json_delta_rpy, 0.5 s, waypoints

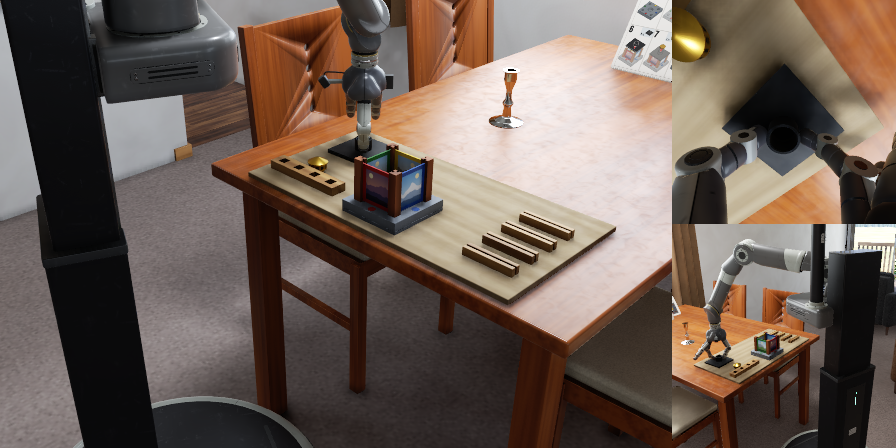R 551 383 51, 0 0 -100, 37 93 0, 36, tips 0 -32 176, 30 125 157, 0 28 179, -30 121 160. Base. Camera -96 -1181 765, 30 82 -49, 94 -35 -1

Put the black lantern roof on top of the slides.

{"arm": {"position": {"x": -1.3, "y": -8.3, "z": 34.1}, "rotation": {"roll": 0.0, "pitch": 0.0, "yaw": -2.5}, "grip": 0.12, "thumb": {"thumb_x": 0.0, "thumb_y": 13.9, "thumb_z": -4.1}, "index": {"index_x": 0.0, "index_y": -14.2, "index_z": 11.7}, "middle": {"middle_x": 0.0, "middle_y": -22.3, "middle_z": -8.0}, "ring": {"ring_x": 0.0, "ring_y": -10.8, "ring_z": 8.4}}, "base": {"forward": -0.1, "left": 0.0, "turn_left": 0.0}}
